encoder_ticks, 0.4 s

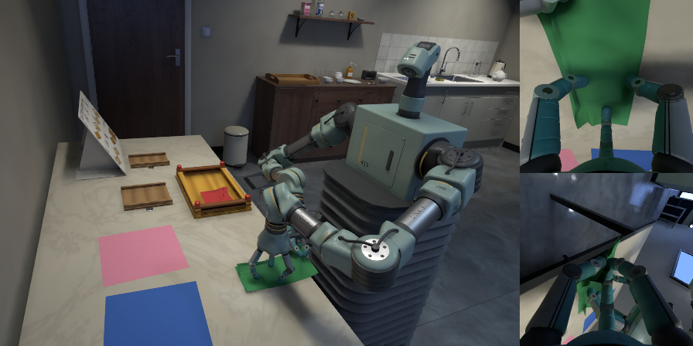R joints 35 39 -66 135 64 -66 35, 336 18 34, 18 75 -63, 36 55 76, 0, tips 0 -9 148, 5 5 149, -6 5 148. L joints 69 20 -82 101 109 -116 56, 456 47 15, 0 0 -100, -48 88 0, 60, tips 0 38 146, 33 -19 146, -33 -19 146. Torso joints 340. Base. Camera 867 716 693, -42 -80 -43, -90 42 9
2444,2488,1301,3583,2771,1301,2451,0,0,-9,148,5,5,149,-6,5,148,2831,2278,1121,3201,3289,731,2684,60,0,38,146,33,-19,146,-33,-19,146,340,0,0,2048

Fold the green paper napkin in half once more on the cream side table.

2594,2496,1298,3435,3182,1360,2423,0,0,1,143,-4,-3,142,3,-2,142,2830,2278,1120,3201,3288,731,2685,48,0,34,145,25,-15,144,-24,-15,145,340,0,0,2048
